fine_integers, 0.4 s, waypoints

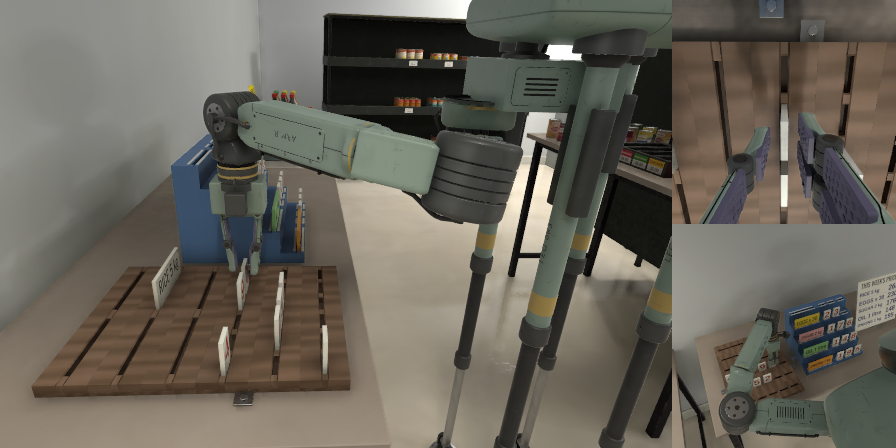R 652 128 56, 0 0 -100, -100 0 0, 24. Base. Camera 540 790 400, -6 -92 -38, -100 6 3
65202,12788,5591,22214,-22180,-49,2399,0,0,0

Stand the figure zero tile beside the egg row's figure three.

65192,12791,4149,22241,-22209,-26,2400,0,3,0
